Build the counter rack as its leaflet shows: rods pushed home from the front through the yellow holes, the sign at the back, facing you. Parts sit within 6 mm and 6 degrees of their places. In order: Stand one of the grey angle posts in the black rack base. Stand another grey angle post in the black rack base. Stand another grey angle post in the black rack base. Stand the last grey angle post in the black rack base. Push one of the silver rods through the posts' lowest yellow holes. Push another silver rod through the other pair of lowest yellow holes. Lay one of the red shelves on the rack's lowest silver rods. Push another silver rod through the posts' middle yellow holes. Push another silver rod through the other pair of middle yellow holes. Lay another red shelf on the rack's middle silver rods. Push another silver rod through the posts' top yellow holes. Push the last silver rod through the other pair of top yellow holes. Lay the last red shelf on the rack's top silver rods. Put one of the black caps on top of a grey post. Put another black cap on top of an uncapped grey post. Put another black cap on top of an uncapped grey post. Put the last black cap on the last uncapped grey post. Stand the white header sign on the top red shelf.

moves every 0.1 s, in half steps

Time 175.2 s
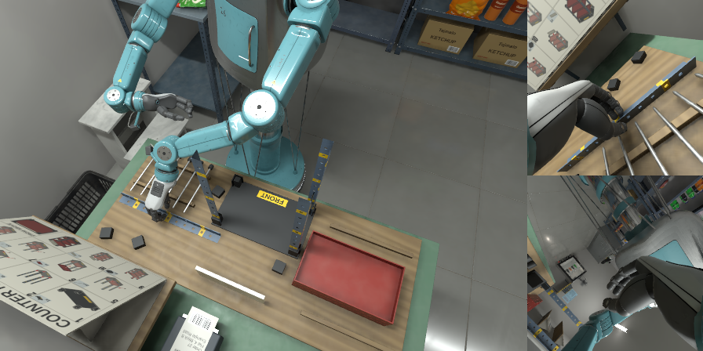C560 R438690417576492435565515574016t516531624i524562625m507562625e406662492 L422726352500600499539501592016t515469624i524438625m506438625e501652386

L500512500
hold
hold
Lt500497500i500502500m500503500
Lt500495500i500504500m500505500
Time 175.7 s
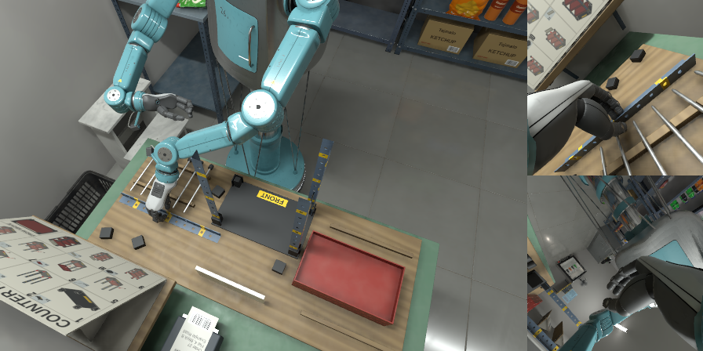C560 R438690417576492435565515574016t516531624i524562625m507562625e406662492 L422726352500600499539501592014t515467624i524438625m506439626e500653386

Lm500505500
Lt500496500i500504500m500506500
Lt500496500i500504500m500506500
Lt500496500i500504500m500506500
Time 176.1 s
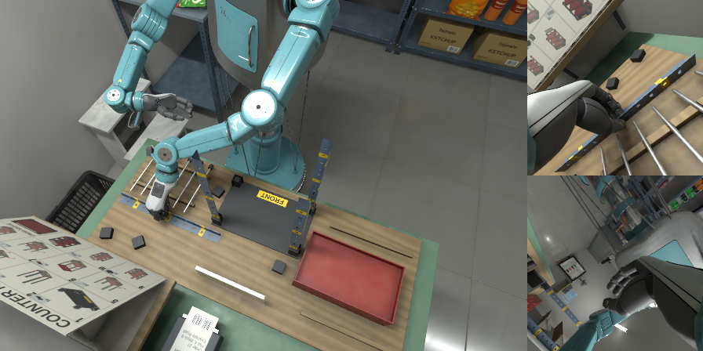C560 R438690417576492435565515574016t516531624i524562625m507562625e406662492 L422726352500600499539501592004t515463624i524443625m506445626e500653386

Lt500496500i500505500
Lt500496500i500505500m500500499
Lt500499500i499502500m500503499
Lt501491497i498503499m499507497
L500502500t502483493i498507497m499511495
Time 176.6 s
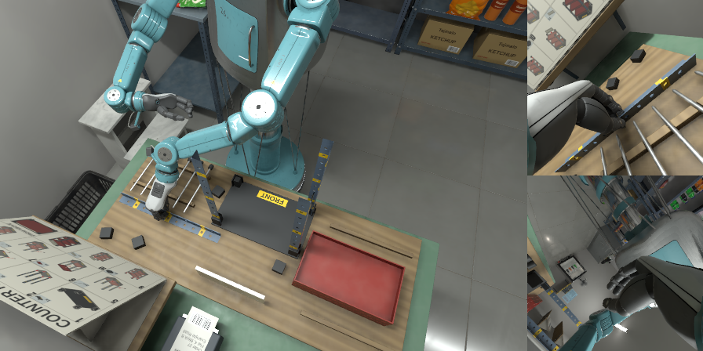C560 R438690417576492435565515574016t516531624i524562625m507562625e406662492 L422726352500600499539501592000t515460625i523447626m507448626e500653386

Lt503477489i498510495m498513493
Lt502478490
Lt502477490m499514493
Li497509496
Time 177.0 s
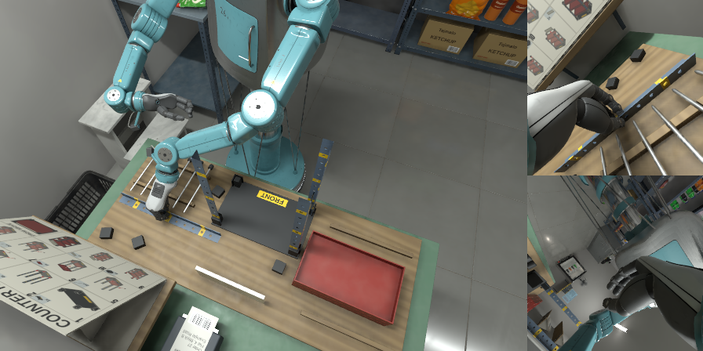C560 R438690417576492435565516574016t516531624i524562625m507562625e406662492 L422727352500600499539501592000t515459624i524448625m506448626e500653386

hold
hold
Lt503477490
Lm497510494
hold
hold
hold
Lt502478490m497511495
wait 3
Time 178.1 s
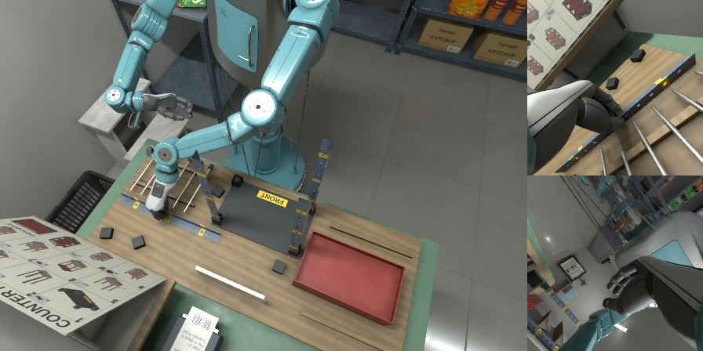C560 R438690417576492435565515574016t516531624i524562625m507562625e406662492 L422727352500600499539501592000t516459624i523448625m508448626e500653386

L500490500500502500500
L500478500
L500458500498504501500
L500442500498508501500
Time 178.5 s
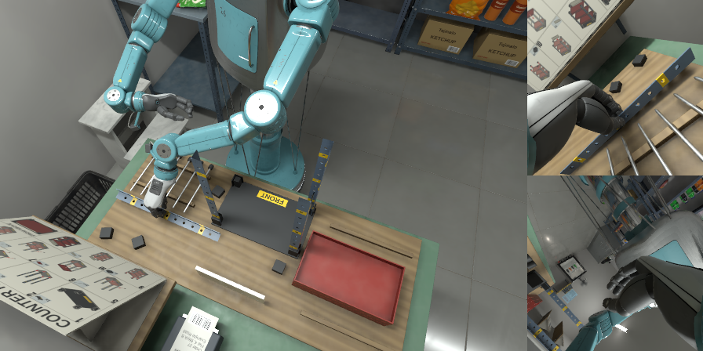C560 R438690417576492435565515574016t516531624i524562625m507562625e406662492 L422721352499600498542502591000t516458624i523447625m508447627e502651384

L499432503496508502500
L497430504493508504500
L496432504493508504500
L493436504496508506500
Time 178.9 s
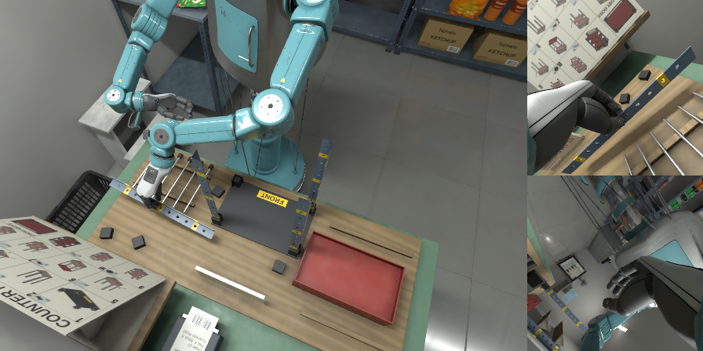C560 R438690417576492435565515574016t516531624i524562625m507562625e406662492 L421706352496600494547507588000t516458624i523447625m508447627e507645379

L487448506504510513500
L482460509511510521500
L477470512515510526500
L476474514519512529500
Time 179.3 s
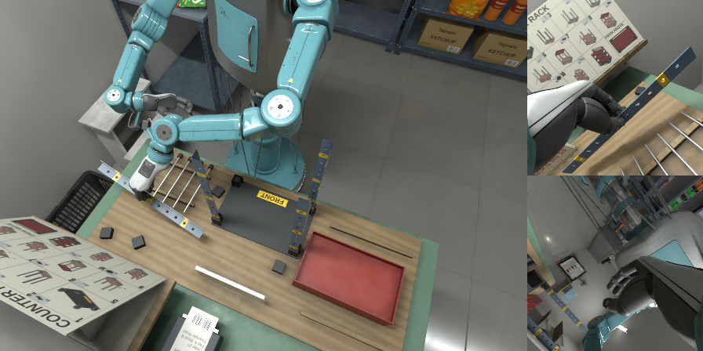C560 R438690417576492435565515574016t516531624i524562625m507562625e406662492 L417698355480598503552508585000t516458624i523447625m508447627e511643376

L476478514519512533500
L479480515517510534500
L480482519517508534500
L483482520517508534500
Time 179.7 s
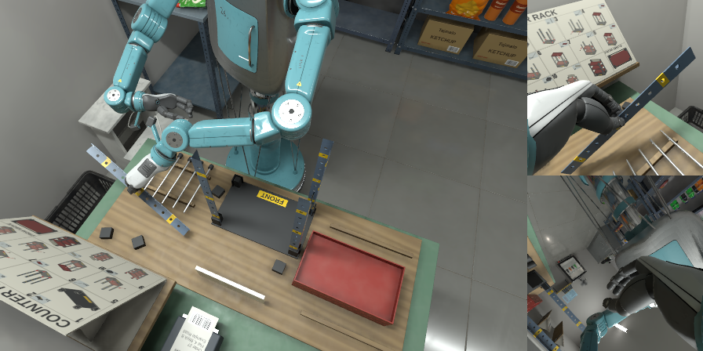C560 R438690417576492435565515574016t516531624i524562625m507562625e406662492 L411694359458589517556511582000t516458624i523447625m508447627e517645375

L488482520515508535500
L494480519513506536500
L503480519513506536500
L512476519514506538500
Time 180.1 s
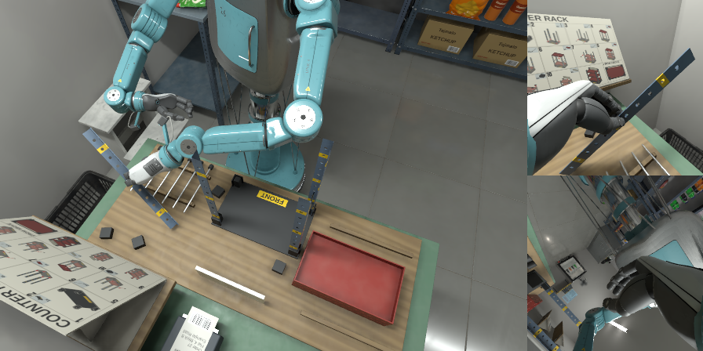C560 R438690417576492435565515574016t516531624i524562625m507562625e406662492 L409689363438573528556517581000t516458624i523447625m508448627e524650376

L522468518514506538500
L536462518513504536500e561542519
L550456515515504535500e572546527
L565454514519502533500e580540529
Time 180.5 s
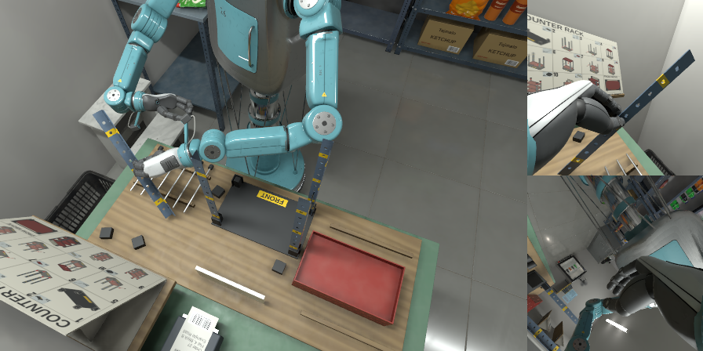C560 R438690417576492435565515574016t516531624i524562625m507562625e406662492 L417680367422551537554523581000t516458624i523447625m508448627e537658380

L579450514522500534500e589528529
L588454519524500530500e594516531
L595456520525498528500e597508537
L600460521523496524500e599502542
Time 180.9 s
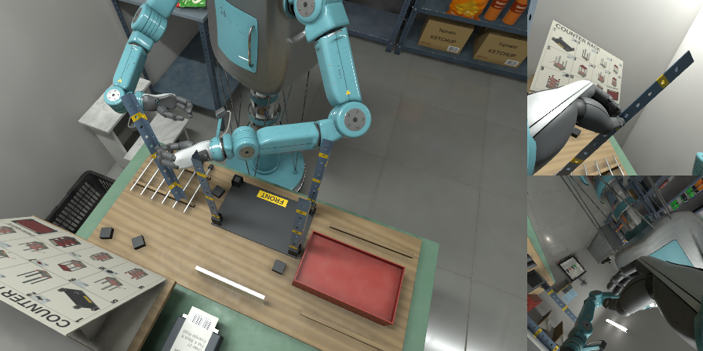C560 R438690417576492435565515574016t516531624i524562625m507562625e406662492 L436670371413527542548520586000t516458624i523447625m508448627e557662387

L603466522523494520500e599498551
L605468521522492518500e597494559
L605470517521490514500e595486564
L606472516520488512500e592476568
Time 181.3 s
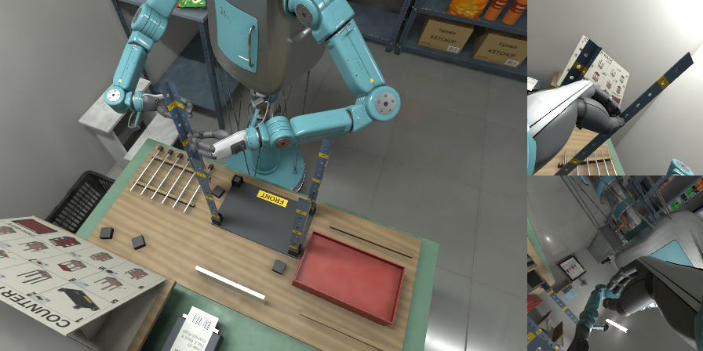C560 R438690417576492435565515574016t516531624i524562625m507562625e406662492 L458662375408511538540512591000t516458624i523447625m508448627e577661400

L606476514519486511500e590466571
L603484513520486508500e582456571
L590496511517488507500e567454563
L572508509513492504500e549460549
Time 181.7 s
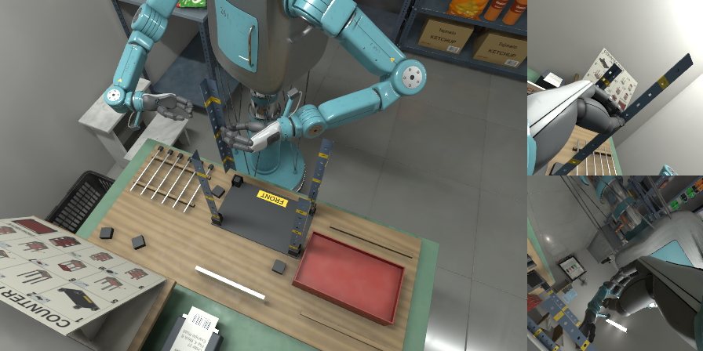C560 R438690417576492435565515574016t516531624i524562625m507562625e406662492 L477659377405502531531504595000t516458624i523447625m508448627e594653415

L543526505510494502500e525478528
L519540502e506496508
L504538498e497506499
L500530500e494506496
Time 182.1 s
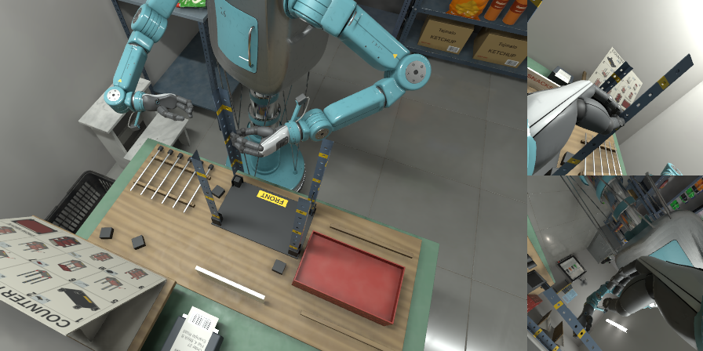C560 R438690417576492435565515574016t516531624i524562625m507562625e406662492 L482666378404500528528500596000t516458624i523447625m508448627e597650418

L500516500e496504497
Le500502500
hold
hold
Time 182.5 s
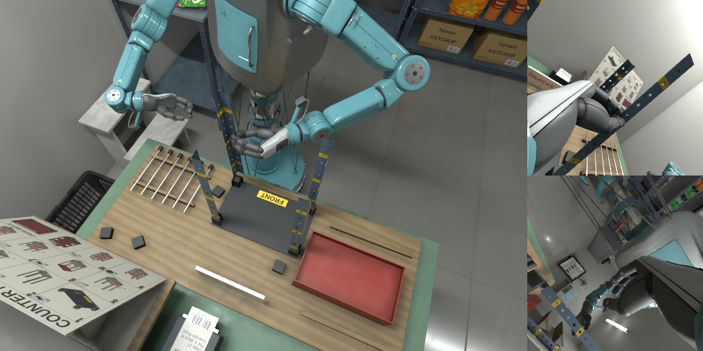C560 R438690417576492435565515574016t516531624i524562625m507562625e406662492 L482667378404500528529500596000t516458624i523447625m508448627e597651418

hold
hold
hold
L501502502501498502500
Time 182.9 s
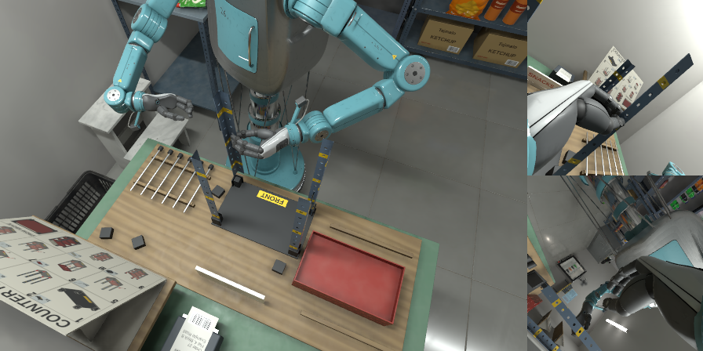C560 R438690417576492435565515574016t516531624i524562625m507562625e406662492 L482667378404500528528500596000t516458624i523447625m508448627e597651418

L501508502499494503500
L501510502497492504500
L501510502496490504500
L501510502497490504500
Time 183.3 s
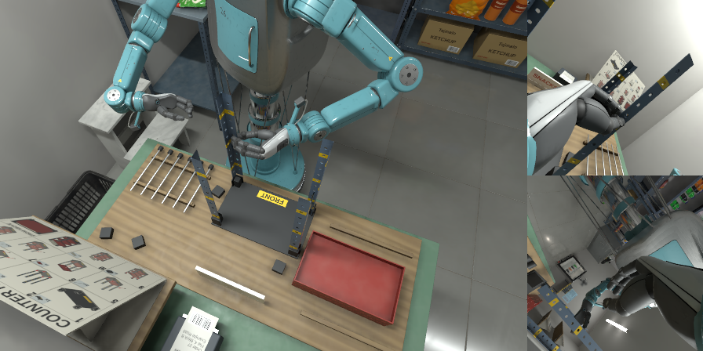C560 R438690417576492435565515574016t516531624i524562625m507562625e406662492 L482669378403498523523502597000t516458624i523447625m508448627e596656423

L499510503497492504500
L499508503
L501506502
L500506500
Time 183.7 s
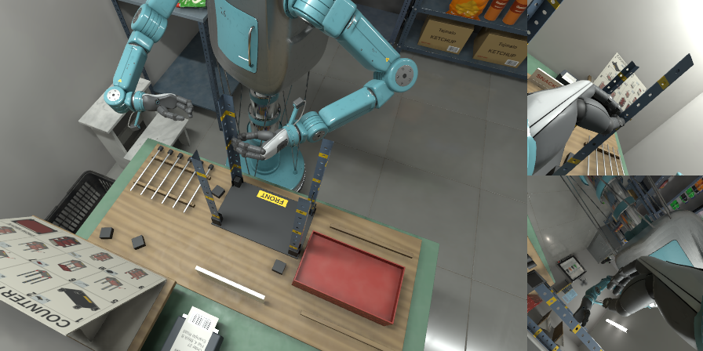C560 R438690417576492435565515574016t516531624i524562625m507562625e406662492 L482671378402497520520504598000t516458624i523447625m508448627e594660427

L500510500
L500510500
L500512500
L500498500
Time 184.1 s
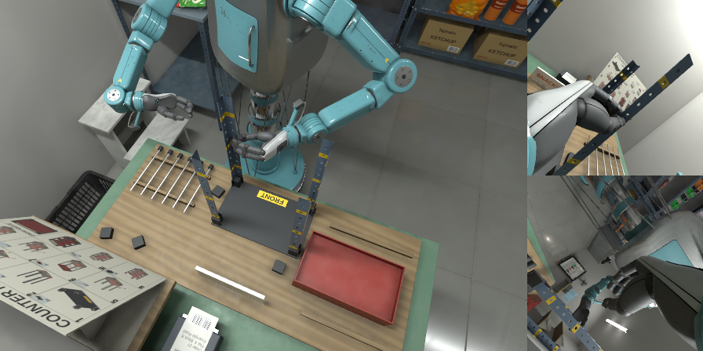C560 R438690417576492435565516574016t516531624i524562625m507562625e406662492 L482672378402497520520504598000t517458624i523446625m508448627e594660426

hold
hold
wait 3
L500498500
L500494500
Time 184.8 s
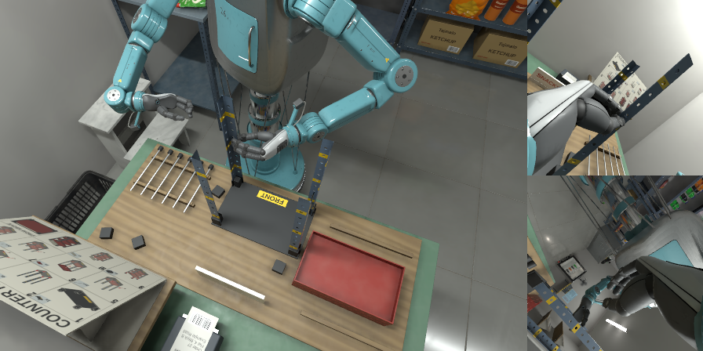C560 R438690417576492435565515574016t516531624i524562625m507562625e406662492 L482672378402497520520504598000t516458624i523447625m508448627e594660426

L500490500
L500492500498498501500
L501498502
L501500502498498501500
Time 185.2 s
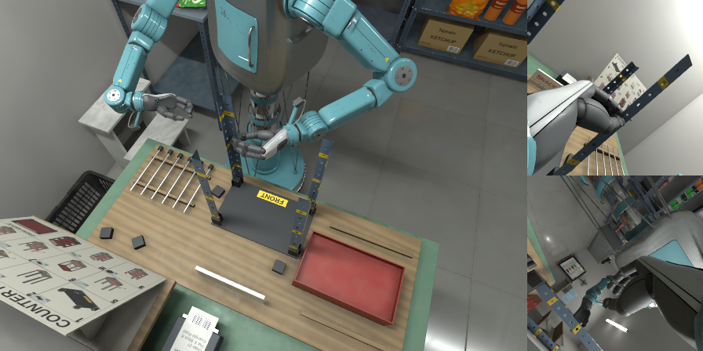C560 R438690417576492435565515574016t516531624i524562625m507562625e406662492 L482671378402497519519504598000t516458624i523447625m508448627e594660428

L500504500
L500508500
L500510500
L500510500
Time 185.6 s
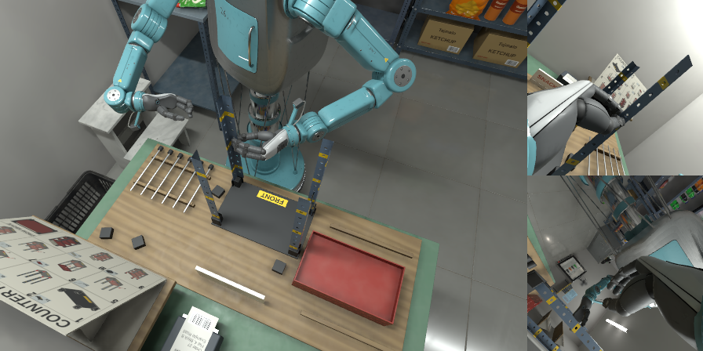C560 R438690417576492435565515574016t516531624i524562625m507562625e406662492 L482672378402497519518505598000t516458624i523446625m508448627e594661428

L500498500500500500500
hold
hold
L500500500
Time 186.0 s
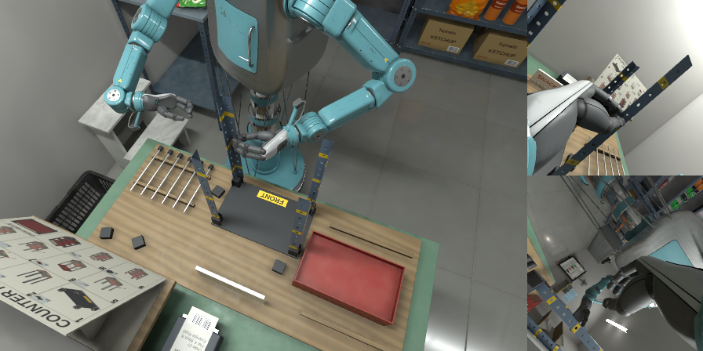C560 R438690417576492435565515574016t516531624i524562625m507562625e406662492 L482672378402497519518505598000t516458624i523447625m508448627e594661428

hold
hold
L500496500
L500492500
L497490499501500502500
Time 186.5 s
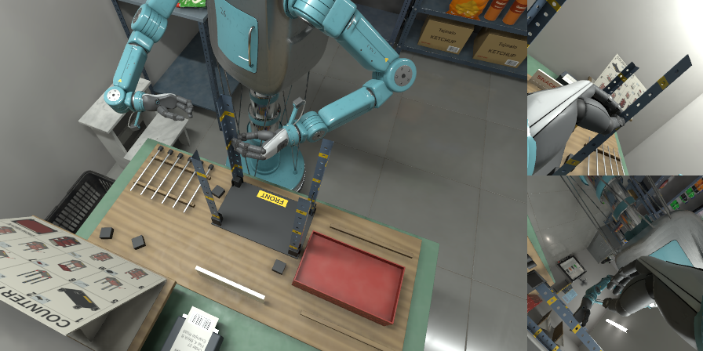C560 R438690417576492435565515574016t516531624i524562625m507562625e406662492 L482671378402497519518505598000t516458624i523447625m508448627e594661428

L496494500500500504500
hold
L498498501
hold
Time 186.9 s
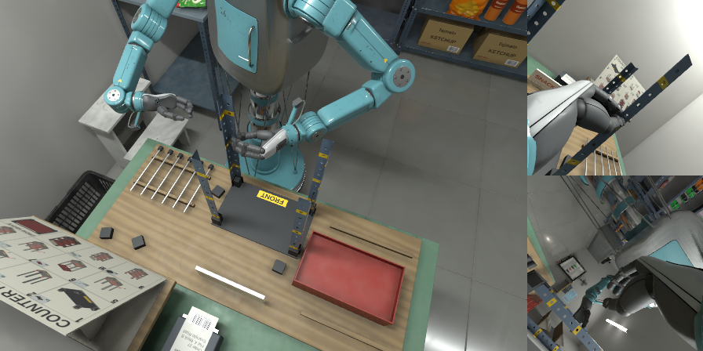C560 R438690417576492435565515574016t516531624i524562625m507562625e406662492 L482671378402495519518505598000t516458624i523446625m508448627e593661428

hold
hold
hold
hold
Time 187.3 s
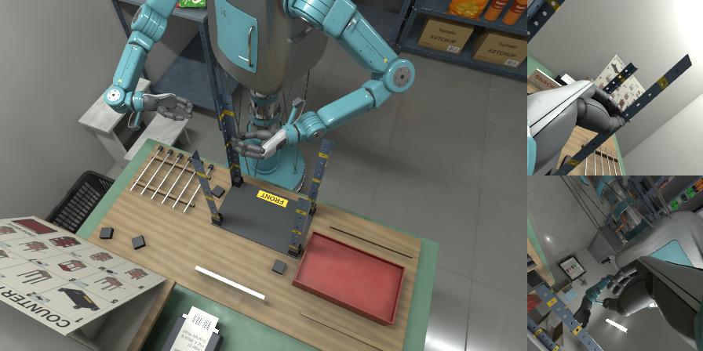C560 R438690417576492435565515574016t516531624i524562625m507562625e406662492 L482671378402495519518505598000t516458624i523446625m508448627e593661428

hold
hold
L500500500
L500502500
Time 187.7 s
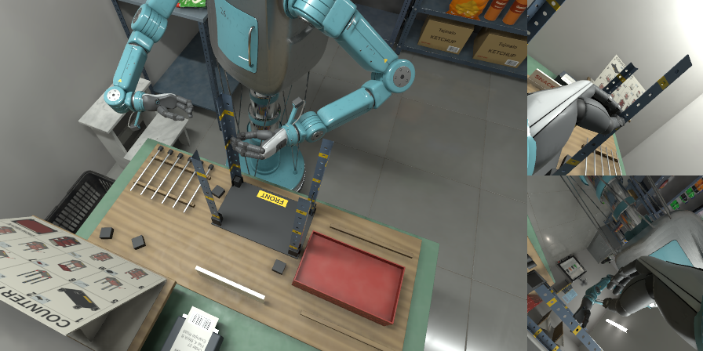C560 R438690417576492435565515574016t516531624i524562625m507562625e406662492 L482671378402495519518505598000t516458624i523447625m508448627e593661428

hold
L500502500
L500504500
L501508502
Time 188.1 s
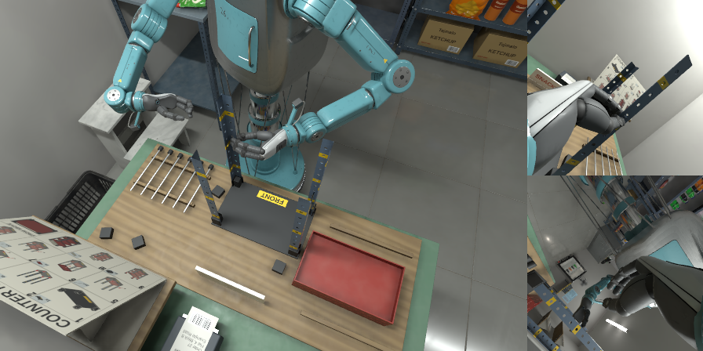C560 R438690417576492435565515574016t516531624i524562625m507562625e406662492 L482672378402495519518505598000t516458624i523446625m508448627e593661428

L501512502
L500512500
L500498500500500500500
hold
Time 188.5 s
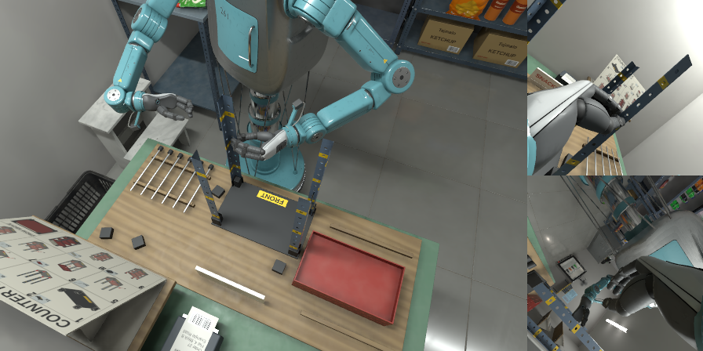C560 R438690417576492435565516574016t516531624i524562625m507562625e406662492 L482672378402495519518505598000t516458624i523446625m508448627e593662427

hold
L500500500
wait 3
L500496500
L500492500
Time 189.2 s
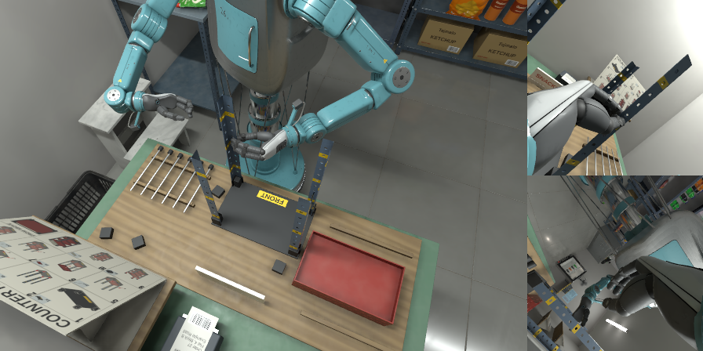C560 R438690417576492435565515574016t516531624i524562625m507562625e406662492 L482672378402495519518505598000t516458624i523446625m508448627e593662428

L502492499
L505494497499500498500
hold
L502500499
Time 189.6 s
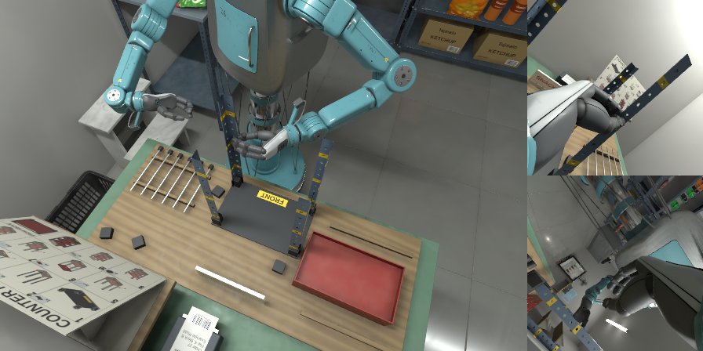C560 R438690417576492435565515574016t516531624i524562625m507562625e406662492 L483671378402496519518505598000t516458624i523446625m508448627e594660428

L501506502
L501510502
L500512500
L500512500
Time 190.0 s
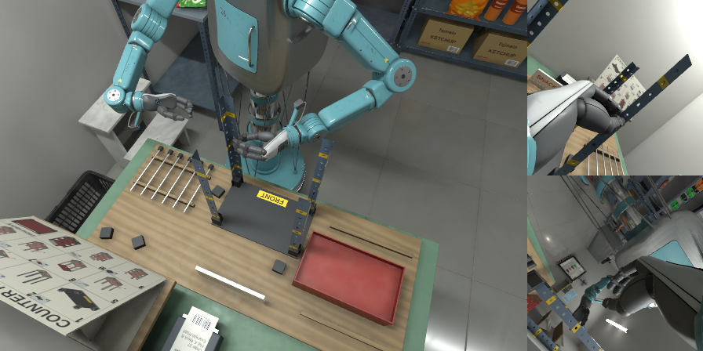C560 R438690417576492435565516574016t516531624i524562625m507562625e406662492 L483672378402496519518506598000t517458624i523446625m508448627e594661427

L500498500
hold
hold
hold
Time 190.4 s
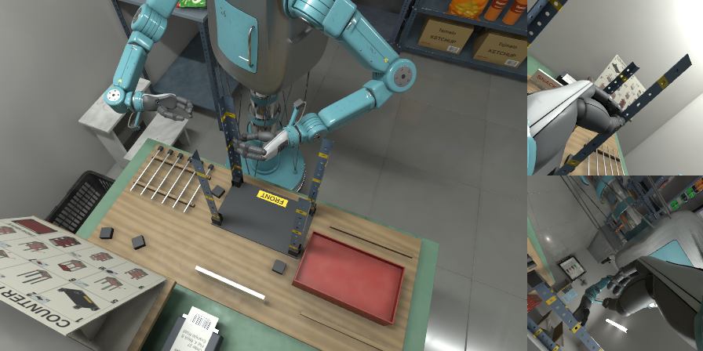C560 R438690417576492435565515574016t516531624i524562625m507562625e406662492 L483672378402496519518506598000t516458624i523446625m508448627e594661427

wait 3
L500496500
L500492500
L497492499
L496496497
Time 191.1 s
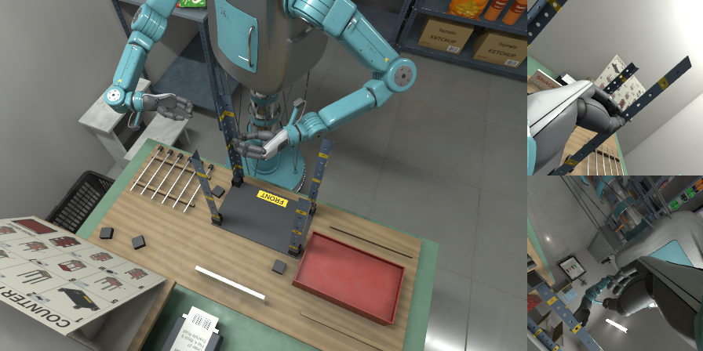C560 R438690417576492435565515574016t516531624i524562625m507562625e406662492 L483671378402496519518505598000t516458624i523446625m508448627e594661427

L496500497498502501500
hold
L500506500
L501510502
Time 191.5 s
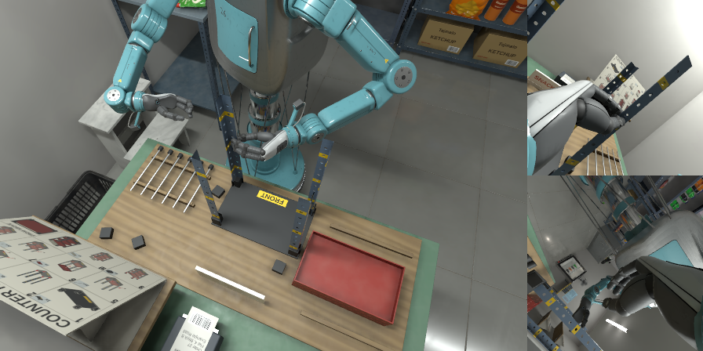C560 R438690417576492435565515574016t516531624i524562625m507562625e406662492 L482672378402496520519506598000t516458624i523446625m508448627e594660426

L500512500
L500500500
L500498500
hold
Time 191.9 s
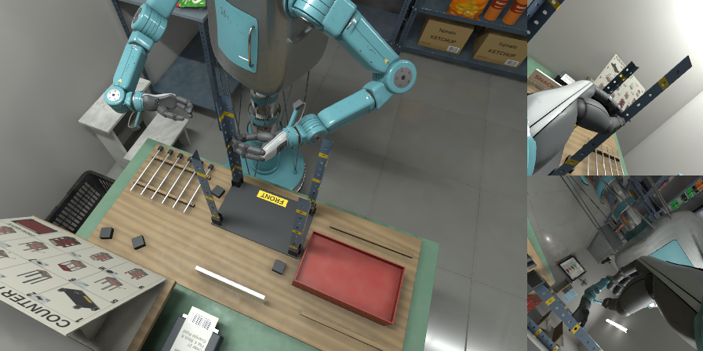C560 R438690417576492435565515574016t516531624i524562625m507562625e406662492 L482672378402496520519506598000t517458624i523446625m508448627e594660426

hold
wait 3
L500496500
L500492500
L500492500502498504500
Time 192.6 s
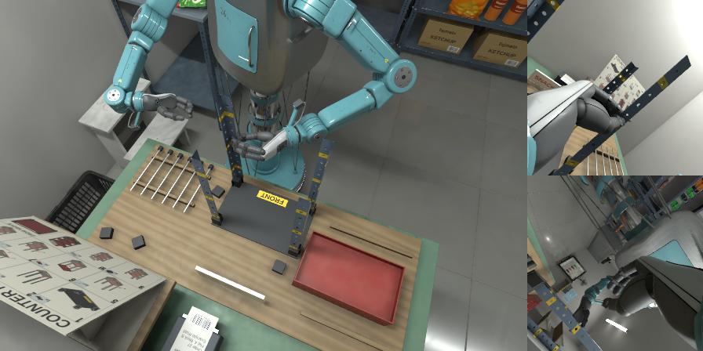C560 R438690417576492435565515574016t516531624i524562625m507562625e406662492 L482671378402496519519506598000t516458624i523446625m508448627e594660426

L500496500503498505500
L500500500
L500502500
L500504500
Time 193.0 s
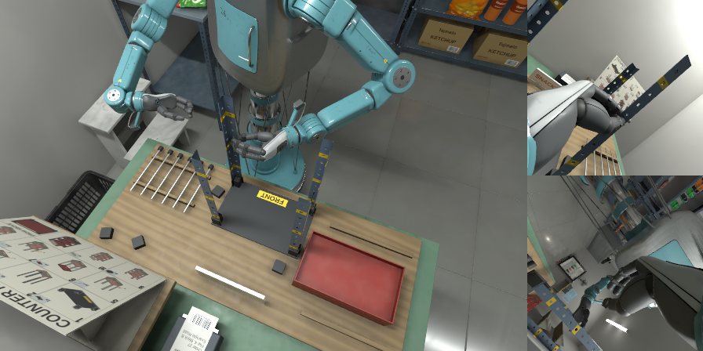C560 R438690417576492435565515574016t516531624i524562625m507562625e406662492 L482672378402494519518505598000t516458624i523446625m508448627e593661427

L500508500
L500510500
L500512500
L500512500
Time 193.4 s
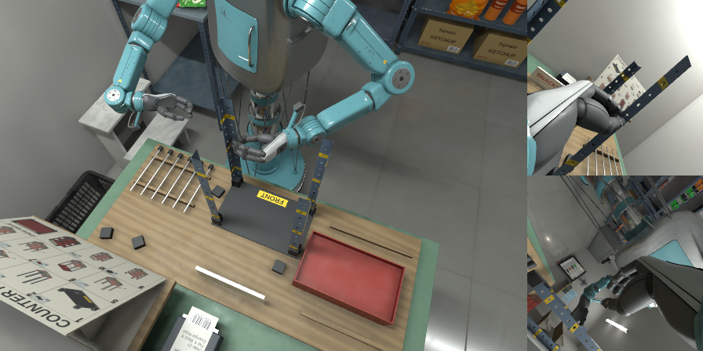C560 R438690417576492435565515574016t516531624i524562625m507562625e406662492 L482674378402494519518505598000t516458624i523446625m508448627e593661427

L500512500
L500510500
L500512500
L498512501
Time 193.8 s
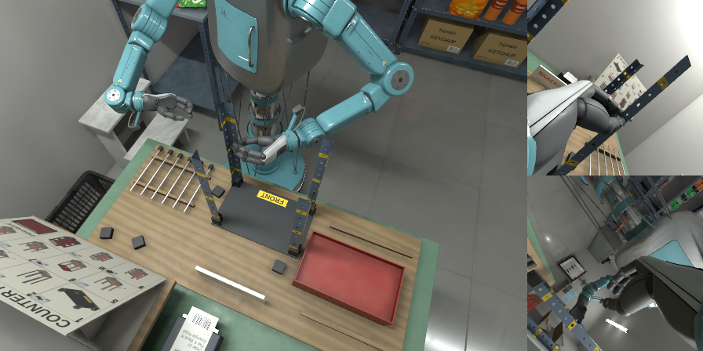C560 R438690417576492435565515574016t516531624i524562625m507562625e406662492 L482677378402494519518505598000t516458624i523446625m508448627e592662426

L498510501
L500510500
L502512499
L500512500
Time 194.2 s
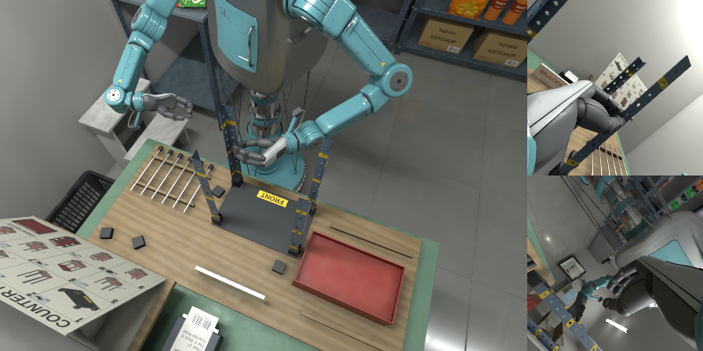C560 R438690417576492435565515574016t516531624i524562625m507562625e406662492 L482679377402494519518506598000t516458624i523446625m508448627e592663426

L500510500
L500510500
L500510500
L500512500
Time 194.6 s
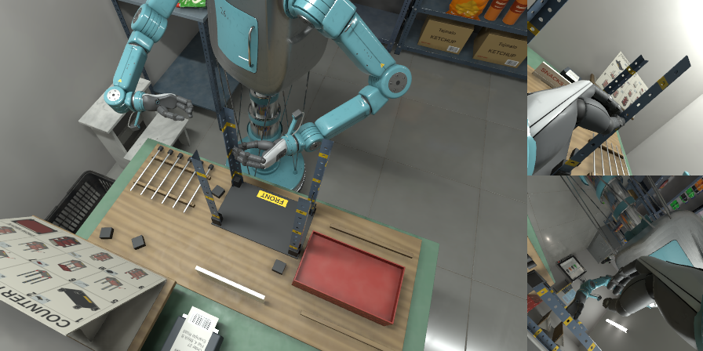C560 R438690417576492435565515574016t516531624i524562625m507562625e406662492 L482681377402494519518506598000t516458624i523446625m508448627e591663425

L500510500
hold
hold
hold
R493496504498502501500
